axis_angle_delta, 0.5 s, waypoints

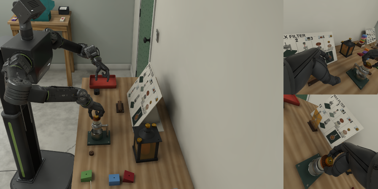R 476 -223 166, -3 -2 -100, 81 59 -4, 29, tips 12 19 104, 20 60 105, 6 60 105, -8 33 53, -18 33 47. L 460 28 253, 0 -71 -71, -100 0 0, 37, tips 12 -5 105, 13 -73 106, 6 -37 62, -8 -33 55, -18 -32 50. Base. Camera 762 -1342 1096, -3 83 -56, 99 9 7

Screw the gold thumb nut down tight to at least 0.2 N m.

right position: 0.4 -0.2 0.0; rotation: 0.03 0.00 1.00 63.2; gripper: 2.9; thumb: 0.0 0.1 0.0; index: 0.0 0.0 0.0; middle: -0.1 -0.1 0.0; ring: 0.0 0.0 0.0; little: 0.0 0.0 0.1
left position: 0.1 0.0 0.0; gripper: 3.8; thumb: 0.0 0.0 0.0; index: 0.0 0.0 0.0; middle: 0.0 0.0 0.0; ring: 0.0 0.0 0.0; little: 0.0 0.0 0.0
base: 0.0 0.0 0.0
